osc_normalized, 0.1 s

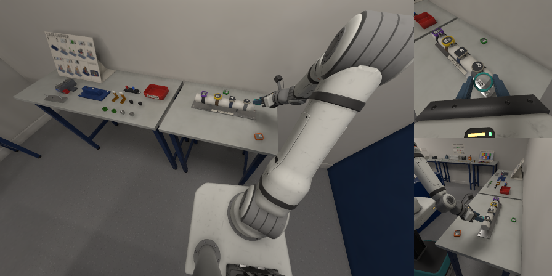R 631 -78 146, 58 46 -67, 62 -78 1, 44. Camera -6 157 679, 55 5 -83, 9 -100 0

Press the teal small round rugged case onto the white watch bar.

[-0.014, 0.022, -0.020, 0.000, 0.000, 0.000, 0.45]
